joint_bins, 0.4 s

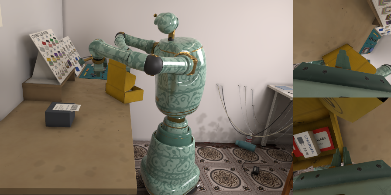R joints 115 42 -106 136 -122 90 -135, 385 -135 59, 12 5 -99, 39 -92 0, 9. L joints 109 40 -88 84 -80 88 -165, 559 115 182, -8 -61 -79, 1 -79 61, 0. Torso joints 239. Base. Camera 681 1431 528, -28 -90 -33, -96 27 9

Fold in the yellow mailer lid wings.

127 132 129 121 126 133 148 0 128 128 128 128 128 128 128 0 128 128 128 128
